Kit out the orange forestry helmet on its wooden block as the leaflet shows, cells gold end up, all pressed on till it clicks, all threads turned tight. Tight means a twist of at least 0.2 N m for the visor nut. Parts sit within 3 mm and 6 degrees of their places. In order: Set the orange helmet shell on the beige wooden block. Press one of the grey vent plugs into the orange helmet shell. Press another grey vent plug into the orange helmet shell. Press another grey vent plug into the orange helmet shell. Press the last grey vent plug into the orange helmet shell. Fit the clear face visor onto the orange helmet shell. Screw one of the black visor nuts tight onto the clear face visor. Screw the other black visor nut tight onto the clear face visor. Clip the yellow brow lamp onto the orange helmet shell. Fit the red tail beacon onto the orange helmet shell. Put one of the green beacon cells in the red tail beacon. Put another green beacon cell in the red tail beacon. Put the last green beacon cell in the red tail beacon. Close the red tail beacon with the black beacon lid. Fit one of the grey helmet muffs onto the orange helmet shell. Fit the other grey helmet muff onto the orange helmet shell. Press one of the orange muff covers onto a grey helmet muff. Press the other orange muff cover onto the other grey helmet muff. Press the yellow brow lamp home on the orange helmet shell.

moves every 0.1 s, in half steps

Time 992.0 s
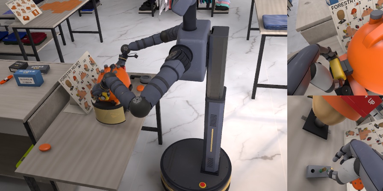C536 R435772679493599492449489415012t515528624i515565625m506544574r490540566l479539560e523714723 L420735583511593536596499473048t515483624i524421625m506421625r490457556l478458551e478689488

Re499496502
R500500500
R500498503500502500500
hold
R500500500
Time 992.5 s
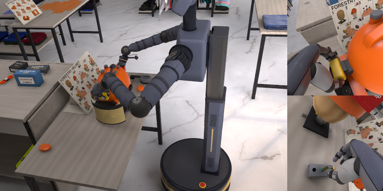C536 R435773679493599492448489415012t515528624i515565625m506544574r490540566l479539560e523713724 L420735583511593536596499473048t515483624i524421625m506421625r490457556l478458551e478689488

hold
hold
hold
R501500498
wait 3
R500518500
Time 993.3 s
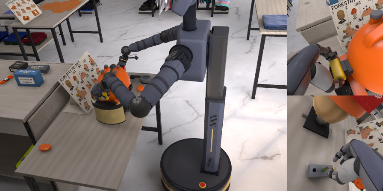C536 R435773679493599492448489415012t515528624i515565625m506544574r490540566l479539560e523713724 L420735583511593536596499473048t515483624i524421625m506421625r490457556l478458551e478689488

R498536499500498500500
R498542499
R499536502
R502522501
hold
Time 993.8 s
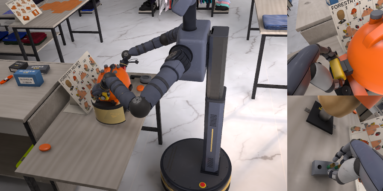C536 R435782679493599492449489415012t515528624i515565625m506544574r490540566l479539560e522717720 L420735583511593535596499473048t515483624i524421625m506421625r490457556l478458551e478689488

hold
R500500500t500505500i500498500
Ri500497500
Rt500505500
Rt500504500i501497500
Rt500504500i501497500
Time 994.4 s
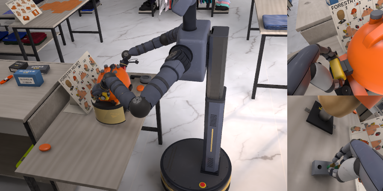C536 R435782679493599492449489415005t515533624i515562625m506544574r490540566l479539560e522717720 L420735583511593536596499473048t515483624i524421625m506421625r490457556l478458551e478689488

Rt499504500i500497500
Rt500504500i500497500
Rt500504500i500497500
Rt500501500i499500500
Rt501506498i501495498m500500499r500500499l500500499
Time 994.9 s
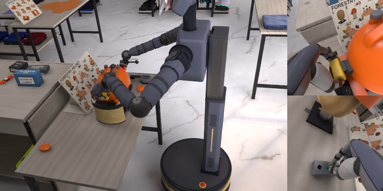C536 R435782679493599492449489415000t515537625i516560625m506544574r490540566l479539560e522717720 L420735583511593536596499473048t515483624i524421625m506421625r490457556l478458551e478689488

Rt501511496i502489496m500500497r500500497l501500497
Rt501513495i502487495
Rm500500497r500500497l501501497
Ri502487496m500500497r500500497l501501497
Rt501513495i502488496m500500497r500500497
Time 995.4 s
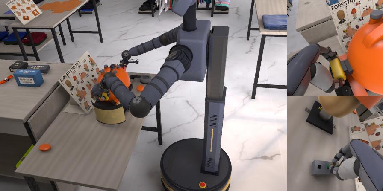C536 R435782679493599492449489415000t515538624i516558625m507544570r490540562l479540556e522717720 L420735583511593536596499473048t515483624i524421625m506421625r490457556l478458551e478689488

Rm500500497r500500497l500500498
hold
R500498500m500500497r500501497l500500498
R500484500
R502464501
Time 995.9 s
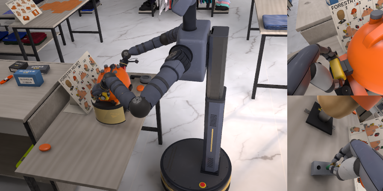C536 R435780679493599492449489415000t515539624i516558625m507544566r490541558l479540552e523717721 L420735583511593536596499473048t515483624i524421625m506421625r490457556l478458551e478689488

R502438504500498500500m500500497r499501499l500501499
R505416504500496497500
R506396505498492496500
R506384505497488495500t501512496m500501499r500501499l500501499e491448521
R505378504497484495500e485446516
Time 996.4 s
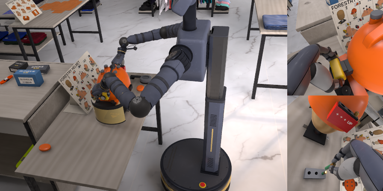C536 R436753680496599490455490411000t515538624i516558625m507545563r490542557l478541551e523707727 L420735583511593535596499473048t515483624i524421625m506421625r490457556l478458551e478689488

R505378504497482495500e481448511
R506380499499482494500e475448506
R506382492504482495500
R517388470508484496500
R524400445511486499500
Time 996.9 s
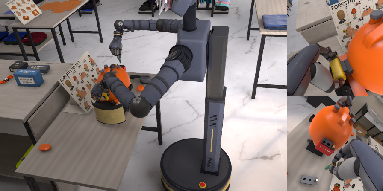C536 R439724678501600492468493406000t515538624i516558625m507545562r490542556l478542551e517693728 L420735583511593535596499473048t515483624i524421625m506421625r490457556l478458551e478689488

R516430418510488500500 Lt504454483i498524495
R505462404508492499500e456472472
R499498425e467488477
R498522460e487510487
R500524487
